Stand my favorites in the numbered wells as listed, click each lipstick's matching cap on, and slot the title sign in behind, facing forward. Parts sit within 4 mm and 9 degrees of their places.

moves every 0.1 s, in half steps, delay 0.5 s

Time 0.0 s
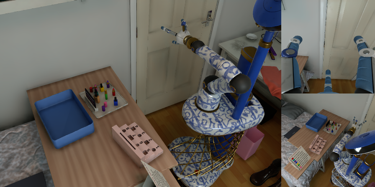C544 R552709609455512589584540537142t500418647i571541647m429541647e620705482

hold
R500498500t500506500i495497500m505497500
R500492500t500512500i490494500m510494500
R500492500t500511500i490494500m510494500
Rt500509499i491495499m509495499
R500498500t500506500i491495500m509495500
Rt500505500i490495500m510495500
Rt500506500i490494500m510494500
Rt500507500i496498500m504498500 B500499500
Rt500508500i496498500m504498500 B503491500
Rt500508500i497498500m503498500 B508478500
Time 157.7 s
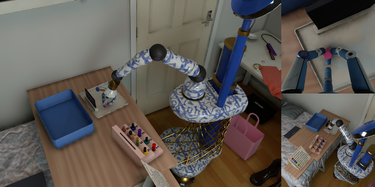C544 R444824562465593493528518594016t500483646i514508645m486508645e525712554

R546458411503484492500
R546460411503484492500
R547460408503482492500
R548460410503482492500
R546460411503484492500
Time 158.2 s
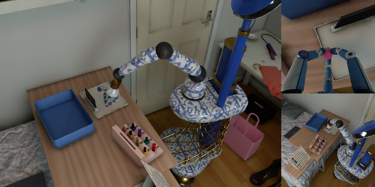C544 R450813549468594491520516597015t500484645i513508645m487508645e533704548

R546458411503484492500
R546460411503484492500
R546462411501484493500
R543474417501484493500
R537488429501486493500
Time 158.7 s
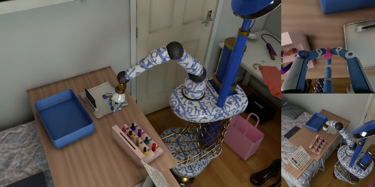C544 R464802525476597489505513599015t500484645i513508645m487508645e546698538

R523508457500492496500
R510520484501496497500
R501516497
R500506500
hold
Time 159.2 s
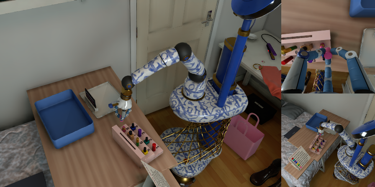C544 R476793502484598488492511599015t500484645i513508645m487508645e555695532

hold
hold
hold
hold
R498504501499500503500
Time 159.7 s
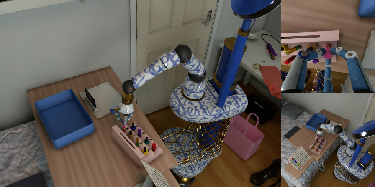C544 R478796498486598488489510599015t500484645i513508645m487508645e555697530

R498510501500500504500
R501516502502500504500
R500522500
R500528500
R500530500
R500530500
R500526500
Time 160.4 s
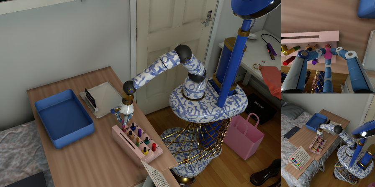C544 R478797498484598488489510599015t500484645i513508645m487508645e556697530

R501516502
hold
hold
hold
R499506498
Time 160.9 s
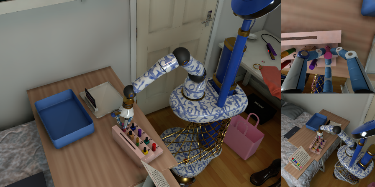C544 R478805498484598489489509599015t500484645i513508645m487508645e553699528

R499514498
R500520500
R500526500i472484479m525484481
R500530500
R499534498i472485480m525486483
hold
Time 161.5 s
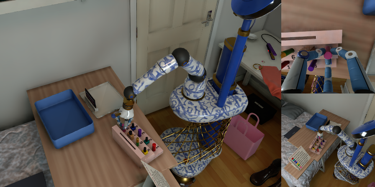C544 R478807498484598489489509599014t500484645i513508645m487508645e553700527

hold
hold
R496510497
R499498498
R499490498
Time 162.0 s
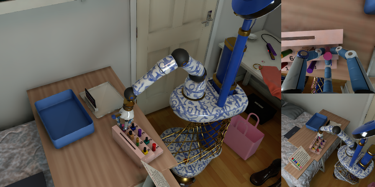C544 R478809498484598489489510599014t500483645i514506645m488506642e552701526

R499484498
R500484500
hold
hold
hold
